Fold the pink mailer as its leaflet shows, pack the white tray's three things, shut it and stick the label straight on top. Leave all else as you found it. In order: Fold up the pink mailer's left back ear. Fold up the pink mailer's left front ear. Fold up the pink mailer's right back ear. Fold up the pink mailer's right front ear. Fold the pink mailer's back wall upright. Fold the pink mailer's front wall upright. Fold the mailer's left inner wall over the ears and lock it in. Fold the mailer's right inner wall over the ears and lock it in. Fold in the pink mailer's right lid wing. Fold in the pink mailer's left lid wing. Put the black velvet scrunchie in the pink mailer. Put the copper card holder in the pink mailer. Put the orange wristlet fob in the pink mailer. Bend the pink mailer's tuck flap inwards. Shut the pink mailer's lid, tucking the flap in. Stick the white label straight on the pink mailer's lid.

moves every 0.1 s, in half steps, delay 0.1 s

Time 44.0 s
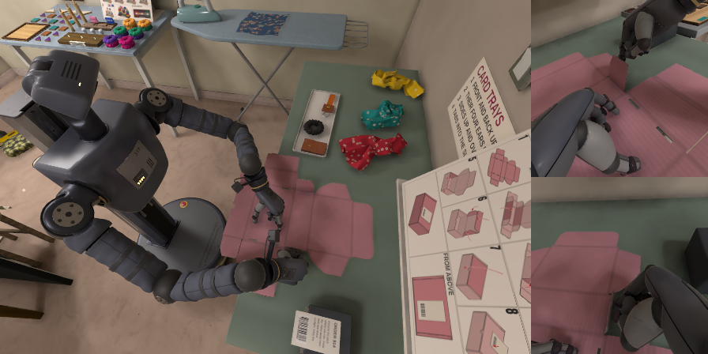C556 R513689310508577563593518467000t521544580i517548625m506544574r490540566l478539560e420693286 L491698334479590461412500548047t517497625i515412626m506457573r490460565l479461559e460688436

R513528557484490491500e501502503 L500518500t498487499i500508499m500500497r500500497l501500497
R510542545487490495500 Lt496503500i499492501m500500497r500500497
R506542533491492496500 Lt496509501i499486502m500500497r500500497l500500498
R505526515 Lt496512501i499484502m500500497r500500497l500500498
R502502496 Lt496513501i499484501m500500497r500499498l500499498
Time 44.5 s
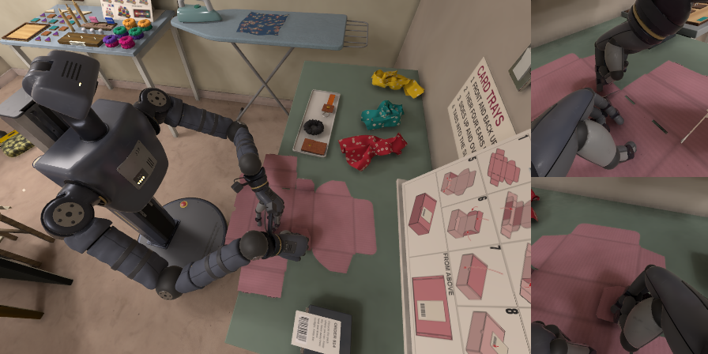C556 R515696325508586551596506474000t521544580i517547624m506544574r490540566l478539560e420694289 L491698334479590461412501547019t519478624i517431625m506457568r490460560l479461555e460689436

R497478475510502502500i499502501 Lt497512500i499487500m500499499l500499499
R496458451519502501500 Lt497512500i499490500m500499501r499498501l500499501
R492462434523502501500i499502501 Li499492500m500500503r499499502l500500502
R481480431524500499500i500501500 Lt496510500m500500503r500500503l500500502
R454498444523498492500 Li499493500m500500503r500500503l500501502
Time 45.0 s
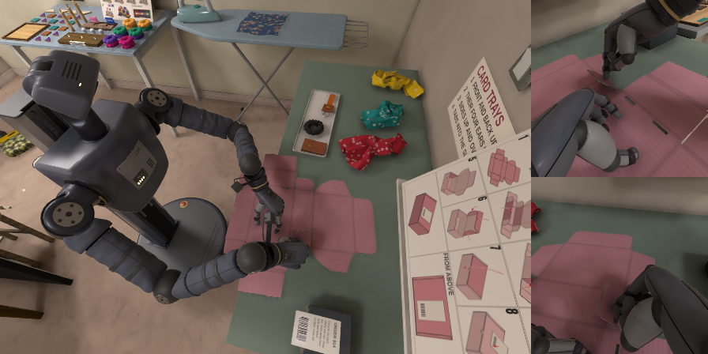C556 R514690316508579560596509474000t521544580i517549625m506544574r490540566l478539560e419693285 L491698334480590460412501547034t519486625i516418626m506456567r490459560l479460554e460689436

R425510461521496485500 Lm500500503l501501502
R404514476517496479500i500502501 Lr500500502
R394512485514496477500i500502501 Ll501500502
R392512488514496477500 Lm500500501l500500501
R392514490514496476500 Lt496507500r500500501l500500501
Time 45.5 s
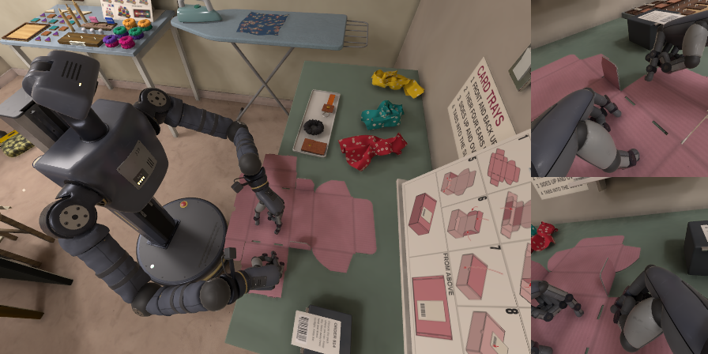C556 R493690307517566573597499478000t521544580i518547624m506544574r490540566l478539560e396707278 L491698334480589460412501547037t519488625i516416626m506456571r490459563l479461557e460689436

R392514490512496475500 Lm500500501
R392514490512496475500
R394518489514496476500e377530547 Lt496507500
R408532493514496477500e391524561
R443564502508496486500e418518562
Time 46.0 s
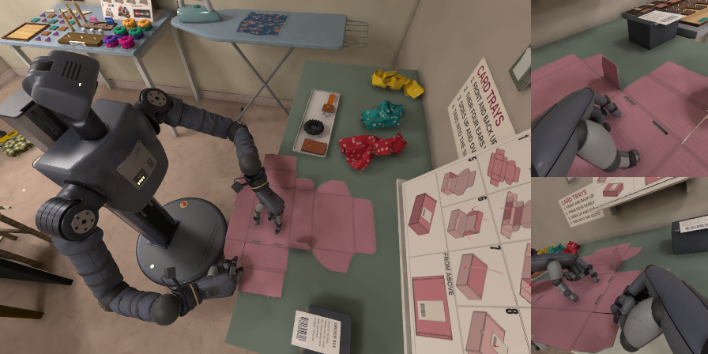C556 R463693304529551581595479479000t521544580i518548625m506544574r490540566l478539560e361719284 L491698334480589460412501547038t519489625i516415626m506456572r490459564l479461558e460689436

R478578517504498495500 Li499496499
R505544536 Lm500500501
R515496547497498503500
R518456535493500508500i499500500 L497516501502500501500
R516436524491498511500
